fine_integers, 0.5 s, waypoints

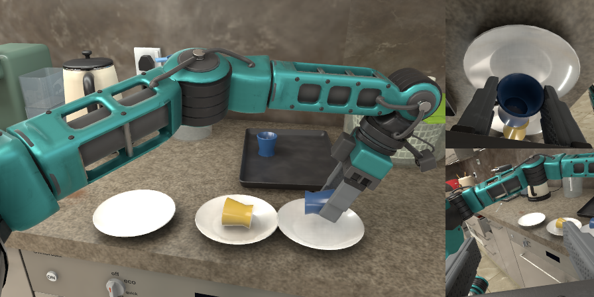R 377 -64 1172, -29 96 -7, 96 28 -4, 94. L 536 288 980, -35 24 -91, -58 -82 0, 49. Camera 179 -118 1318, 35 84 -42, 92 -39 -1
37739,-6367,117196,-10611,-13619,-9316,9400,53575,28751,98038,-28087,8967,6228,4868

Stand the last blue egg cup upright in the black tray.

37715,-6381,117208,-10609,-13620,-9321,9400,53576,28749,100238,-28083,9005,6265,4287
